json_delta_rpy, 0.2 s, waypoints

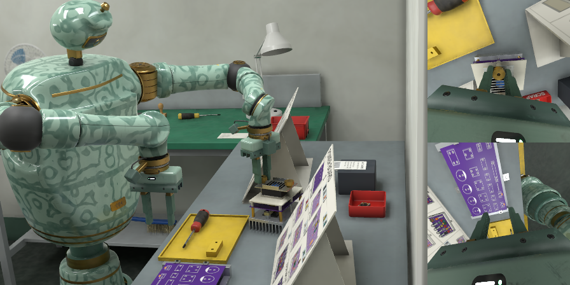R 421 -141 174, -1 -1 -100, -95 -32 1, 42. L 436 288 130, -2 1 -100, 25 97 1, 25. Base. Camera 1336 -1172 754, -56 78 -29, 82 56 -8

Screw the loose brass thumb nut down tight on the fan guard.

{"right": {"position": {"x": 0.1, "y": -0.1, "z": 0.0}}, "left": {"position": {"x": 0.3, "y": -0.2, "z": 0.6}, "rotation": {"roll": -0.5, "pitch": -0.2, "yaw": -28.7}, "grip": 0.00}, "base": {"forward": 0.1, "left": -0.2, "turn_left": 0.0}}
